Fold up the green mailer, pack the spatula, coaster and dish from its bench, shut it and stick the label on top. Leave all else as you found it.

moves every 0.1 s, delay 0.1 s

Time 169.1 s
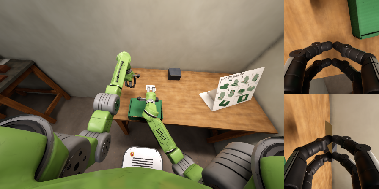C556 R513648361508534594503406534000t518495647i518507647m482507646r482493646e548644238 L475655378512599498469502405002t518511645i518493644m482492644r482508645e457599302

L509498508499484499500t500496501i500502501m500503501r500497501
Rt500505497m500497499 L509497508499485499500i500505500m500505500r500495500
L506498505500490500500t500496500i500505500m500505500r500495500
Li500503499m500503499r500497499
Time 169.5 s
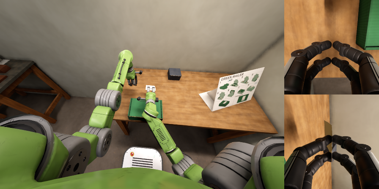C556 R513648361508534594503406534000t518495647i518507647m482507646r482493646e548643238 L479654382514599498490500400000t518509647i518493647m482492647r482507647e458596306

Lt500490495i500514493m500514493r500485493
Lt500480490i500526484m500527484r500472484
Lt501478488i500529481m500530481r500469480
Lt500486493i500519489m500521489r500480488
R501500500 Lt500494497i500510496m500511495r500490495
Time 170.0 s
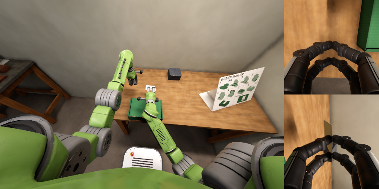C556 R513648361507534594502406534000t518495647i518507647m482507646r482493646e548643238 L479654382514599499492500400000t518505646i518495645m482494646r482504646e458596306

Lt500500499i500502499m500502498r500498498
Lt500500499i500501499r500498498
Lm500502498
Lm500503499
Lr500497499
B496500500
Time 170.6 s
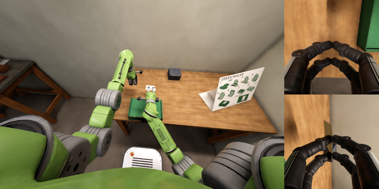C556 R513648361507534594502406534000t518495647i518507647m482507646r482493646e548644238 L479654382514599499491500400000t518507646i518494646m482493646r482506646e458596306

B485501500
B468503499
B454504499
Li500503499 B445505499
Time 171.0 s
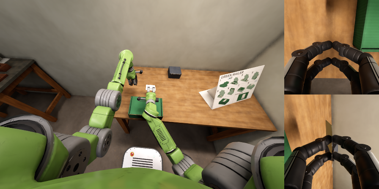C556 R513649359507534594503406534000t518495647i518507647m482507646r482493646e548643236 L479655380514599498492500400000t518507646i518494646m482493646r482506646e458596304

B444505499
B449505498
B462503499
B478502499
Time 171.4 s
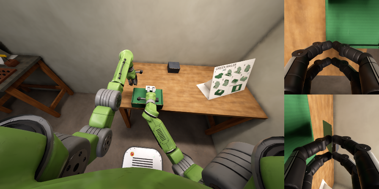C555 R513648363508533594502406533000t518495647i518507647m482507646r482493646e549644243 L480653383514599500491501400000t518507646i518494646m482493646r482506646e459596311

hold
Lt500498499
R501502503
hold
